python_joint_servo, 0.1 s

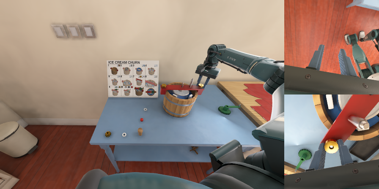R joints 97 71 -98 61 -88 90 56, 457 -592 203, 0 0 -100, 92 39 0, 28. L joints 122 69 -101 111 107 -104 16, 387 331 330, 0 0 -100, -44 -90 0, 34. Torso joints 362. Base. Head -23 39. Camera 108 -33 561, 72 -30 -63, -39 -92 0
right.servo_j([1.700, 1.248, -1.714, 1.066, -1.529, 1.573, 0.985])
right.gripper.move(0.028)
left.servo_j([2.131, 1.211, -1.766, 1.934, 1.874, -1.811, 0.288])
left.gripper.move(0.034)
torso.move(0.362)
base.move(0.000, 0.000, 0.000)
head.move(-0.401, 0.680)

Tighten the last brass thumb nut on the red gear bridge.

right.servo_j([1.685, 1.247, -1.696, 1.064, -1.535, 1.576, 1.499])
right.gripper.move(0.018)
left.servo_j([2.131, 1.209, -1.766, 1.932, 1.874, -1.811, 0.287])
head.move(-0.400, 0.680)
